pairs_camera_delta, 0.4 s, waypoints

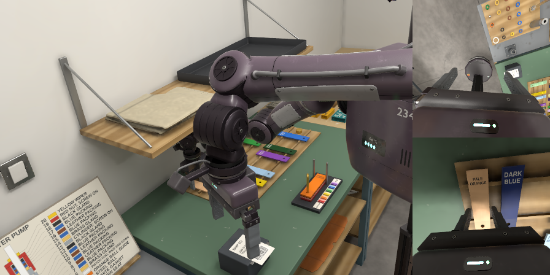R -37 185 1544, 13 87 47, 61 -44 66, 47. L 50 164 669, 13 87 47, -45 -37 81, 110. Base. Camera 909, -13 -87 -47

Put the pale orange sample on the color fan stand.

R: position x=+0 y=+0 z=+0 rotation rx=+0.3 ry=-0.3 rz=+0.3 grip=-47 | L: position x=+0 y=+0 z=+0 | base forward=+0 left=+0 turn_left=+0.0
